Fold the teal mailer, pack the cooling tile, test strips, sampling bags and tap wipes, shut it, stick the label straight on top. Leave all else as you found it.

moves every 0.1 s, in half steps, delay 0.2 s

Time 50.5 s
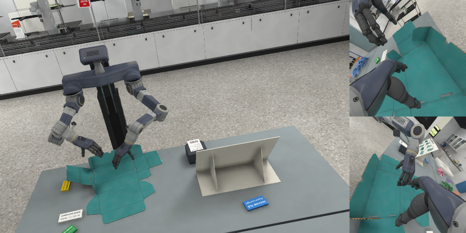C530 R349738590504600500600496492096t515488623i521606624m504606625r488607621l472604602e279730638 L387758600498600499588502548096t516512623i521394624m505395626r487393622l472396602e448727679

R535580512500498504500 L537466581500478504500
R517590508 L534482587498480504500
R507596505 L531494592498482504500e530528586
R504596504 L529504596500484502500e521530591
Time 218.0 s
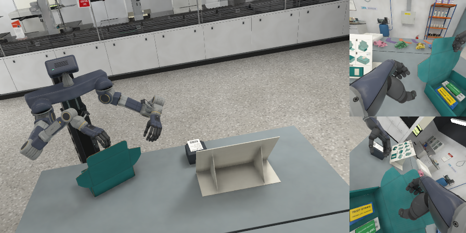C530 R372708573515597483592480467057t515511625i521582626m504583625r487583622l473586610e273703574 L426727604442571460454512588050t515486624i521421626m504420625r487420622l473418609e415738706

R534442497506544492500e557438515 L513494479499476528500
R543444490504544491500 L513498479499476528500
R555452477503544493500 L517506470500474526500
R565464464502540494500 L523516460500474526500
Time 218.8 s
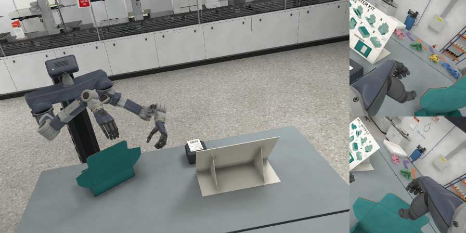C530 R395693561513597481556477420057t515511625i521582626m504583625r487583622l473586610e303684586 L436732586437544436425485564050t515486624i521421626m504420625r487420622l473418609e413740698

R489550506e485528485 L465522433499488513500
R487546510e486528488 L433506442
R492528508 L449500466
hold
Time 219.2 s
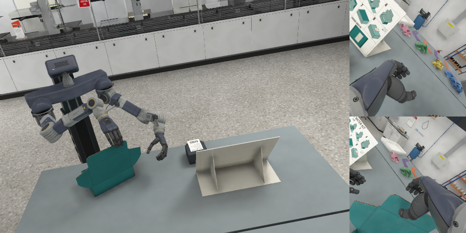C530 R395703561513597480555476420057t515511625i521582626m504583625r487583622l473586610e300689584 L431737571439538430421477557050t515486624i521421626m504420625r487420622l473418609e411741689

R499500502
hold
hold
hold
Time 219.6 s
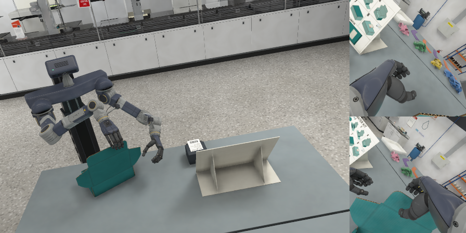C530 R395705561513597480555476420057t515511625i521582626m504583625r487583622l473586610e300690584 L429737570439538430421477556050t515486624i521421626m504420625r487420622l473418609e411741689

R494498500 L496496500
R494498500 L494496500
hold
hold
hold
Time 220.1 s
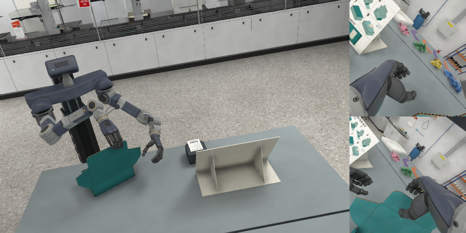C530 R395705561513597480555476420057t515511625i521582626m504583625r487583622l473586610e300690583 L428737569439538430421477556050t515486624i521421626m504420625r487420622l473418609e411741689

R496508500t500505500i500495500m500495500r500495500l500496500
R495516502
R494518504t500505500i500495500m500495500r500495500l500497500
R495516507t500504500i500494500m500495500r500495500l500497500
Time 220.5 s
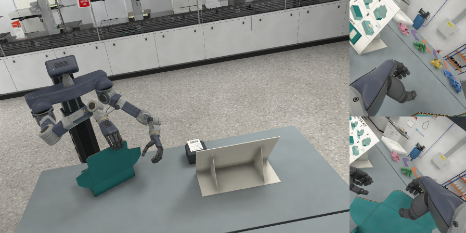C530 R395707561513597480555476420050t515514625i521579626m504579625r487579622l473582610e299692583 L428737569439538430421477556050t515486624i521421626m504420625r487420622l473418609e411741689

Rt500504500i500494500m500495500r500495500l500497500
Rt500504500i500494500m500495500r500495500l500497500
Rt499504500i500494500m500495500r500495500l500497500
R497500501t499504500i500494500m500495500r500495500l500497500
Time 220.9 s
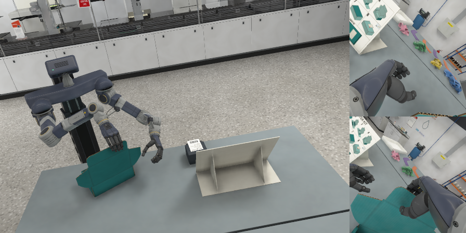C530 R394709562513597480555476420039t516519625i521572626m504573625r487574622l473579610e299693582 L428737569439538430421477556050t515486624i521421626m504420625r487420622l473418609e411741689

Rt500505500i500494500m500495500r500495500l500497500
Rt500505500i500494500m500495500r500495500l500497500
Rt500505500i500494500m500495500r500494500l500497500
Rt500505500i500494500m500495500r500494500l500496500
